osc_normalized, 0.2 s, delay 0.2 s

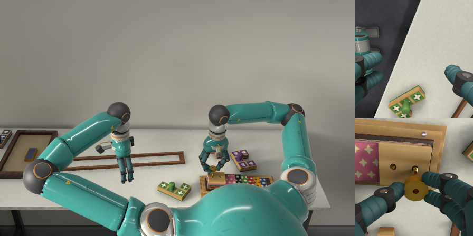R 399 -92 90, 1 1 -100, 20 98 1, 18, tips 0 -18 145, 12 17 146, -12 18 146. L 416 243 156, 0 0 -100, 100 1 0, 69, tips 0 43 145, 12 -42 147, -12 -42 146. Base. Camera -578 433 1063, 77 -30 -57, -35 -94 2

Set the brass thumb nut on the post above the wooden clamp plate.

[-0.034, 0.007, -0.003, 0.001, -0.028, -0.028, 0.95, 0.000, 0.000, 0.000, 0.000, 0.000, 0.000, 0.000, 0.000, 0.000, 0.000, 0.000, 0.000, 0.000, 0.000, 0.000, -0.10, 0.000, 0.000, 0.000, 0.000, 0.000, 0.000, 0.000, 0.000, 0.000, 0.000, 0.000, 0.000]
